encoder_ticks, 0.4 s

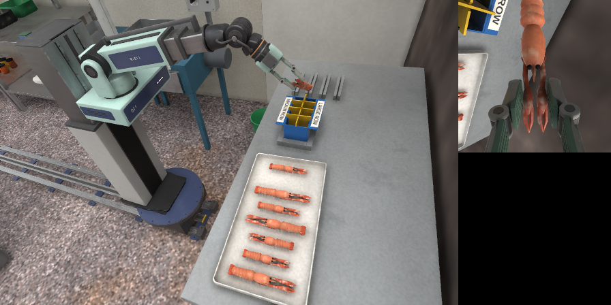R joints -5 100 37 62 -4 -52 -111, 769 47 277, 75 1 -66, 59 45 67, 25. Torso joints 700. Base. Camera 929 -712 799, -35 59 -73, 92 37 -15
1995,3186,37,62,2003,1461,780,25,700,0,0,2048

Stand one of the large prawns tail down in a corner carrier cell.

1902,3181,46,71,1894,1495,471,22,700,0,0,2048
